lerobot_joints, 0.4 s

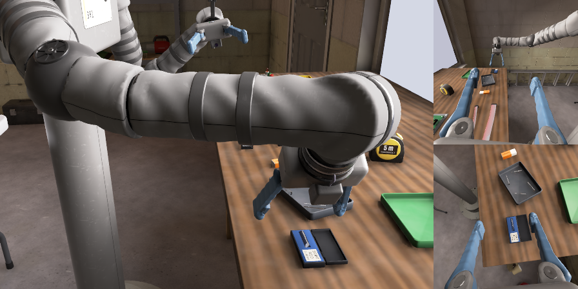R joints 55 50 -42 52 -127 125 -147, 562 -436 80, -9 59 -80, 99 15 0, 109. L joints 1 17 3 132 -112 91 -83, 385 62 248, 18 -98 -7, -97 -16 -17, 124. Camera 493 -975 415, -10 91 -40, 99 10 -1
{"right_j1.pos": 55.0, "right_j2.pos": 50.2, "right_j3.pos": -42.3, "right_j4.pos": 51.7, "right_j5.pos": -127.1, "right_j6.pos": 125.1, "right_j7.pos": -147.2, "right_grip.pos": 88, "left_j1.pos": 0.8, "left_j2.pos": 17.2, "left_j3.pos": 3.3, "left_j4.pos": 131.9, "left_j5.pos": -111.9, "left_j6.pos": 90.9, "left_j7.pos": -82.6, "left_grip.pos": 100}

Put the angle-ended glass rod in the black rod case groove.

{"right_j1.pos": 54.2, "right_j2.pos": 54.5, "right_j3.pos": -42.1, "right_j4.pos": 56.2, "right_j5.pos": -125.5, "right_j6.pos": 127.1, "right_j7.pos": -147.0, "right_grip.pos": 100, "left_j1.pos": 0.8, "left_j2.pos": 17.2, "left_j3.pos": 3.2, "left_j4.pos": 131.9, "left_j5.pos": -112.0, "left_j6.pos": 90.9, "left_j7.pos": -82.6, "left_grip.pos": 100}
